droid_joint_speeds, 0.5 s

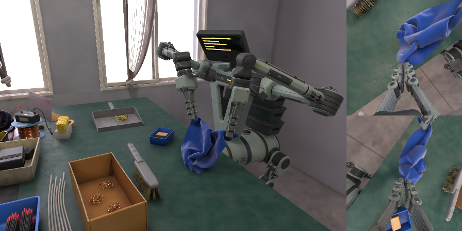R joints 114 -4 -95 79 120 -63 -31, 457 270 917, -2 43 -90, 93 34 14, 4. L joints 94 91 -67 111 97 -107 -5, 421 465 913, 16 -1 -99, -44 -90 -6, 2. Torso joints 239. Camera 928 1109 1244, -39 -86 -32, -91 41 0

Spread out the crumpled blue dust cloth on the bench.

[0.27, 0.10, 0.02, 0.13, -0.03, 0.03, 0.32, 0.95, 0.12, -0.17, 0.16, -0.28, -0.08, -0.14, -0.16, 0.97, 0.000]
